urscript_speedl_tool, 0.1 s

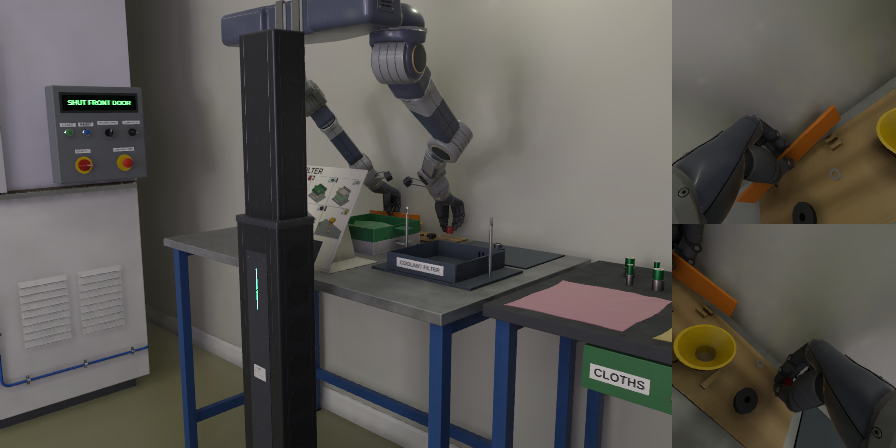R 359 366 2007, 7 99 10, 58 -12 80, 3, tips 17 39 123, 22 49 122, 0 66 127, -13 53 121, -27 55 110. L 200 356 2209, 11 99 9, -75 14 -64, 0, tips 17 -41 124, 21 -56 126, 4 -53 125, -12 -50 121, -27 -52 108. Base. Camera 1270, 0 17 99, 100 1 0

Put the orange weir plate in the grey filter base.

speedl(in_tool([-0.003, -0.009, -0.060, 0.00, 0.00, 0.00]), a=5) # right
rq_move(255) # right
set_thumb([-0.006, 0.010, -0.004]) # right
set_index([-0.008, -0.018, -0.006]) # right
set_middle([0.008, -0.021, -0.010]) # right
set_ring([0.000, -0.016, 0.007]) # right
set_little([-0.004, -0.017, 0.000]) # right
speedl(in_tool([-0.003, -0.002, -0.055, 0.00, 0.00, 0.00]), a=5) # left
rq_move(255) # left
set_thumb([0.000, 0.000, 0.000]) # left
set_index([0.000, 0.000, 0.000]) # left
set_middle([0.000, 0.000, 0.000]) # left
set_ring([0.000, 0.000, 0.000]) # left
set_little([0.000, 0.000, 0.000]) # left
set_base([0.000, 0.000, 0.00])
